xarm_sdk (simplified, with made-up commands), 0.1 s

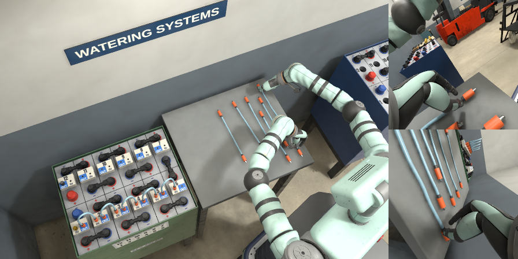R 683 -308 878, 44 -8 -89, 27 96 4, 4, tips 13 27 105, 13 52 105, 5 36 62. L 372 -216 879, -24 10 -97, 29 96 3, 4, tips 13 -27 105, 13 -52 106, 6 -36 62. Base. Camera 190 594 2394, 32 -30 -90, -66 -75 2
right.set_servo_cartesian([683.2, -308.4, 878.2, 177.2, 26.7, 163.0])
right.set_gripper_position(46)
right.move_thumb(13.2, 27.2, 104.6)
right.move_index(12.9, 52.0, 105.4)
right.move_middle(5.4, 36.3, 62.2)
left.set_servo_cartesian([372.3, -215.8, 879.1, 178.2, -15.0, 163.8])
left.set_gripper_position(47)
left.move_thumb(12.5, -27.0, 104.7)
left.move_index(12.8, -51.9, 105.7)
left.move_middle(5.5, -36.3, 62.3)
base.move(0.0, 0.0, 0.0)

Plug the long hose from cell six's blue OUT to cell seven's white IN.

right.set_servo_cartesian([688.8, -308.8, 864.6, 177.6, 26.4, 163.5])
right.set_gripper_position(42)
right.move_thumb(13.1, 27.3, 104.6)
right.move_index(13.4, 51.2, 105.0)
right.move_middle(5.4, 36.4, 62.3)
left.set_servo_cartesian([371.2, -214.5, 864.5, 178.1, -19.1, 164.3])
left.set_gripper_position(44)
left.move_thumb(13.0, -26.8, 105.1)
left.move_index(12.8, -51.7, 105.6)
left.move_middle(5.5, -36.3, 62.4)
base.move(0.0, 0.2, 0.0)
